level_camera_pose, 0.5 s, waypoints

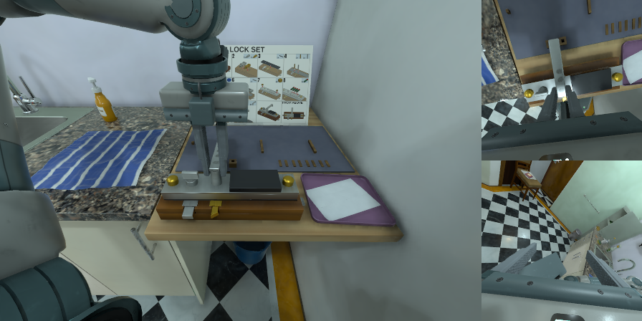R -72 -92 -268, -86 51 -4, -34 -52 78, 128. L -53 249 283, 0 100 1, 100 0 -5, 23. Base. Head 22 39. Camera 350, 0 63 78, 100 0 0
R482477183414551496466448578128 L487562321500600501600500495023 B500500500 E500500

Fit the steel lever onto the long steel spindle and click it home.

L487567321500600500600500495010
